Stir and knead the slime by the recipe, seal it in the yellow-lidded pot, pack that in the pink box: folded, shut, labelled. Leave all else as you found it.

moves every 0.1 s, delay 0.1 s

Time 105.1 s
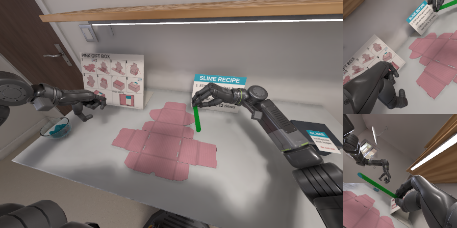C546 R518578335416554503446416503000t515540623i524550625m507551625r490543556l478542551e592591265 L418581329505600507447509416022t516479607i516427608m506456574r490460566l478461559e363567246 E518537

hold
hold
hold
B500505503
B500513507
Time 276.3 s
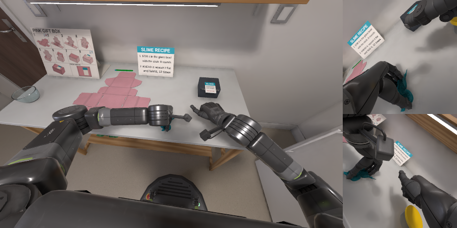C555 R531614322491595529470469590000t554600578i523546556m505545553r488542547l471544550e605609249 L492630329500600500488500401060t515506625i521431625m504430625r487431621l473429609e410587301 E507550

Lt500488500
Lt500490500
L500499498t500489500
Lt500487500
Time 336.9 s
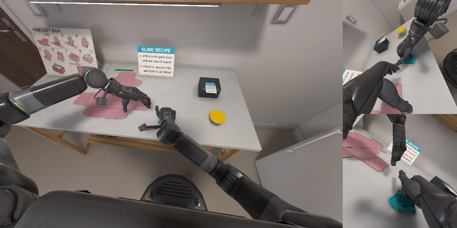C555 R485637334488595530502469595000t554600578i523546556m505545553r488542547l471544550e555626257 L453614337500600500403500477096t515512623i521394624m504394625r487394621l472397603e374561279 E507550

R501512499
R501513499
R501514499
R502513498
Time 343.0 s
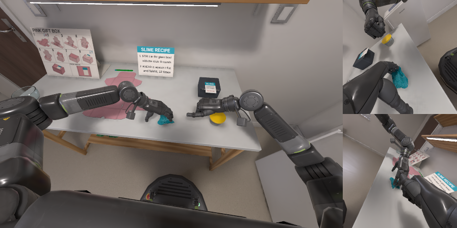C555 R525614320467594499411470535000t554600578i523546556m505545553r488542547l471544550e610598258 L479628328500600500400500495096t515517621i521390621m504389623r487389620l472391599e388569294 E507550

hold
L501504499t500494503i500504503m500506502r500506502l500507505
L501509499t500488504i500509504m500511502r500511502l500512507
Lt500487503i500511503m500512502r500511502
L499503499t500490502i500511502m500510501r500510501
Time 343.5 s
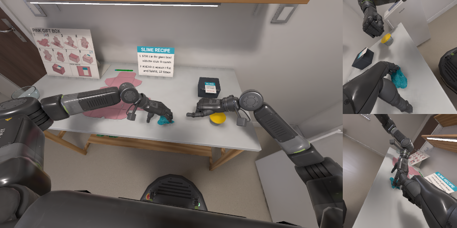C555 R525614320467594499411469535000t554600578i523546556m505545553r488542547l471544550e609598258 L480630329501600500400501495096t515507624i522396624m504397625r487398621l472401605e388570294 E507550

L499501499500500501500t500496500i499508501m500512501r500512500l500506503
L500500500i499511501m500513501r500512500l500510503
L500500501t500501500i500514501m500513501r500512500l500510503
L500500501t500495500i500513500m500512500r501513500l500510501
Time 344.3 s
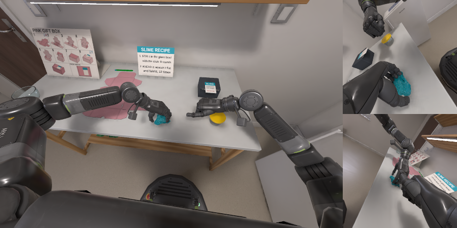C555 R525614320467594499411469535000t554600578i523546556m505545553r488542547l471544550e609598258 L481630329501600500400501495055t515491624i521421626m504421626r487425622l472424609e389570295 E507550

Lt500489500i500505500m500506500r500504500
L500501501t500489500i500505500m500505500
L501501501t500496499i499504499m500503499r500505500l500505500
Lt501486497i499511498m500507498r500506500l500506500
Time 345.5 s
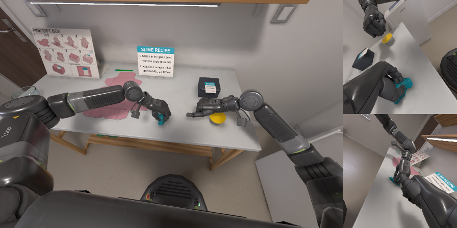C555 R525613320467594499411469535000t554600578i523546556m505545553r488542547l471544550e609598258 L483630331500600500400500495011t516467622i521442624m504439625r487442622l472440609e391571297 E507550

L502500501t499503501i500500501r500504500l500503500
L501501501t499502501
L501501501m500501500l500502500
Lr500502500
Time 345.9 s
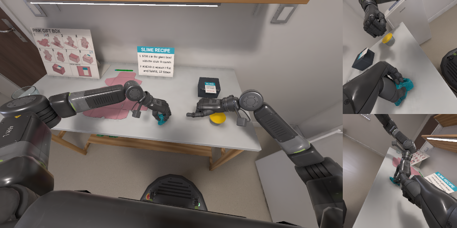C555 R525613320467594499411469535000t554600578i523546556m505545553r488542547l471544550e610598258 L484630332500600500400500495013t516470624i521443624m504441625r487446622l472443609e392571297 E507550

Lt500501501
Ll500501500
L500499500
Li500500501m500501501l500501500
Lt499499500r500501500
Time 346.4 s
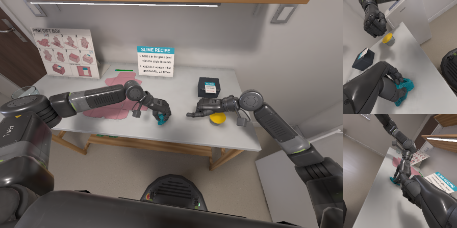C555 R525614320467594499411469535000t554600578i523546556m505545553r488542547l471544550e610598258 L484630332500600500400500495014t516471625i521443625m504442625r487447622l472445609e392571297 E507550

L500500499m500502500l500501500
Lt499498500i500501500r500502500l500501500
Lt499506501i501492502m500493502r499492502l498493502
Lt499524502i501472503m500474504r499470504l495474502
Lt500537499i500461501m500460502r498456502l499455495
Lt500533498i500457497m500458499r500456498l501461492
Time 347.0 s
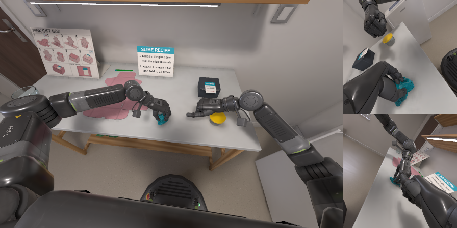C555 R525613320467594499411470535000t554600578i523546556m505545553r488542547l471544550e610598258 L484630332500600500400500495038t515484627i521431628m504430628r486431625l469430612e392571297 E507550

Lt500521497i499464493m501466496r503466494l503479493
Li499474492m501475494r504476492l503491495
Li500491497m501483495r502493498
L500498499i500503502m500494498r500502501
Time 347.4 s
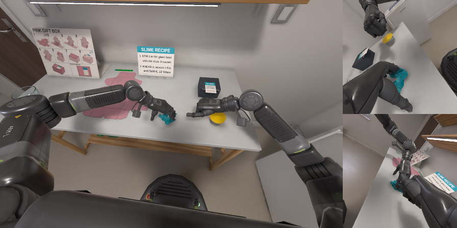C555 R525614320467594499411470535000t554600578i523546556m505545553r488542547l471544550e610598258 L484630332500600500400500495096t515511623i520387621m505388624r489388619l472401605e392571297 E507550

L497482499500499500500i501507503m499506502l499496498
R498499500 L493463500500497500500i500506502m499509503r499504501
R481505504 L483462502500488500500m500508502
R460513509 L472476503500477500500m500504501
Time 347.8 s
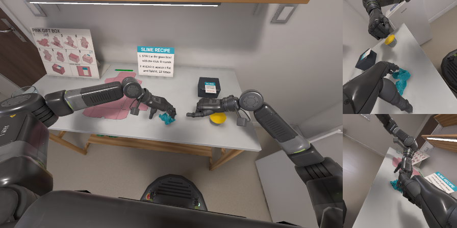C555 R524614321467594499411470535000t554600578i523546556m505545553r488542547l471544550e608599259 L482621332500600500400500491096t515512623i521394624m504391625r488393621l472396603e388566295 E507550

R446518512 L463489505500469500500
R442518512 L460492505500467500500
R442518512 L459493504500467500500
R444519512 L460492504500467500500
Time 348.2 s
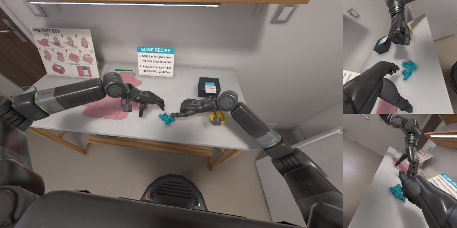C555 R503621326467594498411470535000t554600578i523546556m505545553r488542547l471544550e592605270 L467616334500600500413500450096t515512623i521394624m504394625r488393621l472396602e377562283 E507550

R455523510 L460493505500467500500
R470527506 L462494505500469500500
R485528503501500501500 L475495502500478501500
R496525500 L491497500
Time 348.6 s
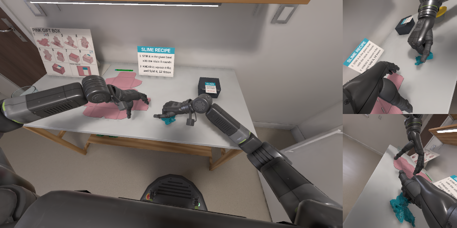C555 R486632329467595498411470534000t554600578i523546556m505545553r488542547l471544550e580610273 L451614336500600500444500417096t515512623i521394624m504394625r488393621l472396602e371560273 E507550

R501520500 Le499496500
R502516500 L501499499500500500500
R500513499
R500513498
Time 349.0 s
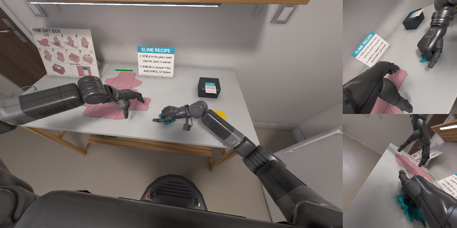C555 R485640330466594499411469534000t554600578i523546556m505545553r488542547l471544550e579612271 L449614336500600500447500415096t515512623i521394624m504394625r488393621l472396602e370559273 E507550

R501511498 L501499499
R502510498
hold
R502508498
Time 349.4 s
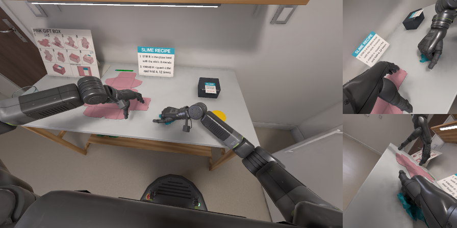C554 R485641331466594501412468534000t554600578i523546556m505544552r488542547l471544550e578612271 L450614336500600500447500415096t515512623i521394624m504394625r488393621l472396602e370559274 E507550

R502492498
R504471498
R512456497
R523455495
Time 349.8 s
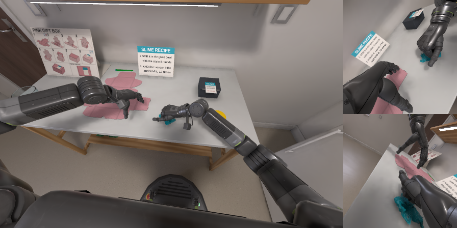C555 R487631329467594499411469534000t554600578i523546556m505545553r488542547l471544550e581609272 L450614336500600500447500415096t515512623i521394624m504394625r488393621l472396602e371559273 E507550

R535464492
R544470491
R549473490
R547474490
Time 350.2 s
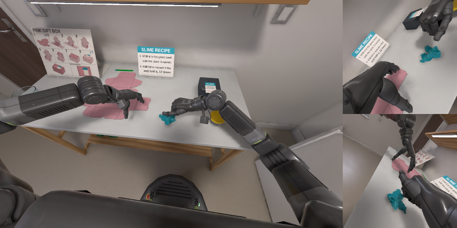C555 R504618326467594500411469534000t554600578i523546556m505545553r488542547l471544550e595604269 L450614336500600500447500415096t515512623i521394624m504394625r488393621l472396602e370559274 E507550

R533482492
R514492496
hold
L500499500
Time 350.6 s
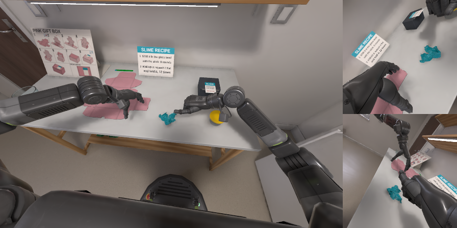C555 R512613325467594499411469534000t554600578i523546556m505545553r488542547l471544550e600601266 L449614336500600500447500415096t515512623i521394624m504394625r488393621l472396602e370559274 E507550

R501500500500501500500 L502499500i500499500m500501500r500501500l500501500
R506500500500509500500 L520500498500499500500t500499500
R513500501500520499500 L543503496500498500500t500492502i500502500m500503500
R517500501500527499500 L559504495500497500500t500499500i500502501m500501500
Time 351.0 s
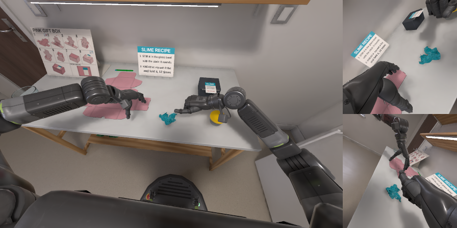C555 R514614325468595503417470546000t554600578i523546556m505545553r488542547l471544550e603602263 L458614336500600500449500414096t515510624i521394624m504395625r488394621l472397603e375562280 E507550

R517499501500528500500 L561504495501497500500l501501501e540514546
R516499501500528501500 L560504495501497500500
R515499501500528500500 L558504495500497500500
R515499502501529500500 L551508495500497500500l500499500
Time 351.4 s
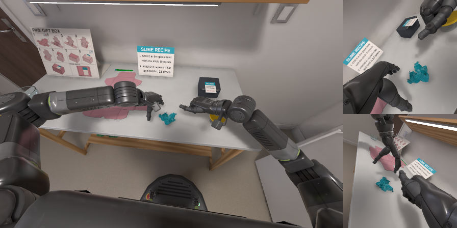C555 R521614327471595515441470575000t554600578i523546556m505545553r488542547l471544550e605605255 L482616334500600500452500412096t515510623i521395624m504396625r488394621l473398603e392567298 E507550

R514499502501529500500 L539515496
R514499502500528499500 L522523497500499500500
R514499502500528499500 L508527498e509513501
R514499502500529499500 L501521499
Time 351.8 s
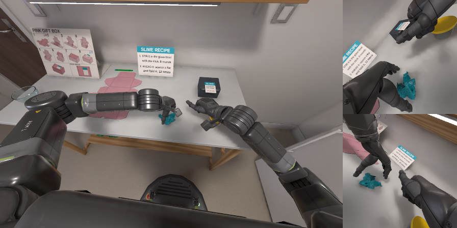C555 R527613328480594526476469592000t554600578i523546556m505545553r488542547l471544550e600611252 L493625333500600499454499411096t515510623i521395625m504396625r488394621l473398603e402574303 E507550

R514499502500528499500
R509499501500519499500 L500501499
R503500500500509499500
hold
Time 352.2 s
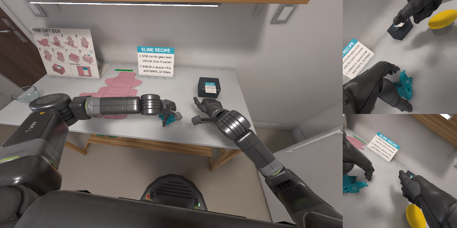C555 R532613329488594531502469595000t554600578i523546556m505545553r488542547l471544550e593616252 L493628333500600500454500411096t515510623i521395625m504396625r488394621l473398603e403575303 E507550

hold
R500499499500499500500 L499503499501499500500t500495501i500502500m500502500r500502500l499502501
L498508499t500489501i500507501m500507500r500508500l500506503
L499507499t500484501i500512501m500512500r500512500l500510505
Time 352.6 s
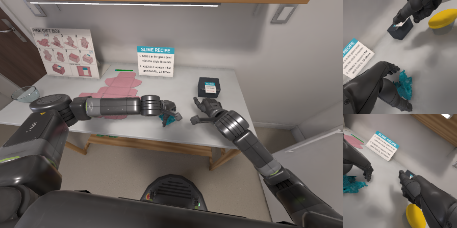C555 R532613329488594531502469595000t554600578i523546556m505545553r488542547l471544550e593616252 L493629333500600500455500411093t515506624i521398625m504398625r488397621l473402605e403576303 E507550

Lt500487500i500513500m500512500r500512500l500511504
L501499500t500488500i500511500m500512500r500512500l500511502
L502499500t500487500i500511500m500512500r500512500l500511501
L502499500t500484500i500512500m500512500r500512500l500512500
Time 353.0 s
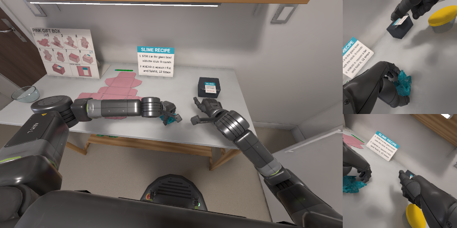C555 R532613329488594531502469595000t554600578i523546556m505545553r488542547l471544550e593616252 L493630333500600500455500411062t515490624i521413625m504413625r488413621l473416609e403577303 E507550

L502499500t500487500i500512500m500512500r500512500l500511500
L502499500i500512500m500512500r500512500l500504500
L503499500t501498500i500505500m500505500r500505500l500504500
L503499500t501497500i500506500m500505500r500505500
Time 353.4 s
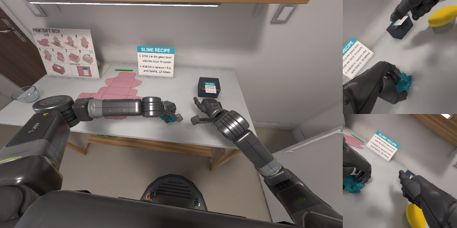C555 R532614329488594531502469595000t554600578i523546556m505545553r488542547l471544550e593616252 L494630334500600500455500411039t514480625i521425626m504426625r488426622l473425609e403577303 E507550

L502499500t501495499i500504499m500501500r500505500l500505500
L502499500t501484496i500510498m500505499
L502499500t502473492i500515496m500507498r500505500l500504500
L502499500t502478493i500512497
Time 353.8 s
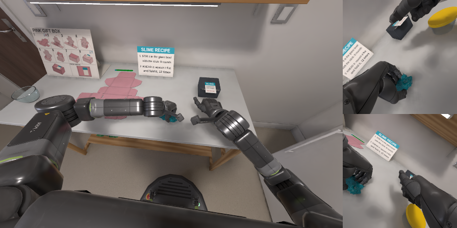C555 R532614329488594531502469595000t554600578i523546556m505545553r488542547l471544550e593616252 L495630334500600500455500411021t515468622i521433624m504431624r488432622l473430609e405577303 E507550

L502499500t501489497i500507499r500504500l500503500
L502499500t501500501i500503500m500502500r500504500l500504500
L502499500t500505503i500501501m500501501
L502500500t500506503r500503500l500504500
